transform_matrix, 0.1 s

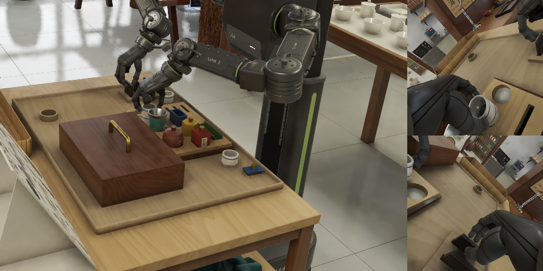R 470 -101 861, 0 0 -100, 100 -1 0, 15, tips 13 25 104, 20 53 105, 5 53 105, -9 34 56, -18 33 50. L 499 101 871, 0 -5 -100, -94 35 -1, 40, tips 12 -13 105, 20 -66 105, 5 -66 105, -9 -36 47, -19 -35 43. Base. Camera 1219 1521 1614, -48 -75 -46, -86 50 9
right matrix: 0.014 1.000 0.000 0.470 1.000 -0.014 0.000 -0.101 0.000 0.000 -1.000 0.861; gripper: 0.015; thumb: 0.013 0.025 0.104; index: 0.020 0.053 0.105; middle: 0.005 0.053 0.105; ring: -0.009 0.034 0.056; little: -0.018 0.033 0.050
left matrix: -0.354 -0.935 -0.003 0.499 -0.934 0.354 -0.046 0.101 0.044 -0.014 -0.999 0.871; gripper: 0.040; thumb: 0.012 -0.013 0.105; index: 0.020 -0.066 0.105; middle: 0.005 -0.066 0.105; ring: -0.009 -0.036 0.047; little: -0.019 -0.035 0.043
base: 0.000 0.000 0.000

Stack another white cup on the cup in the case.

right matrix: 0.014 1.000 0.000 0.470 1.000 -0.014 0.000 -0.101 0.000 0.000 -1.000 0.857; gripper: 0.008; thumb: 0.013 0.029 0.104; index: 0.020 0.050 0.105; middle: 0.005 0.050 0.105; little: -0.017 0.033 0.050
left matrix: -0.354 -0.935 -0.003 0.498 -0.934 0.354 -0.046 0.102 0.044 -0.013 -0.999 0.883; gripper: 0.047; thumb: 0.012 -0.009 0.105; index: 0.020 -0.070 0.105; middle: 0.005 -0.070 0.105; little: -0.018 -0.035 0.043
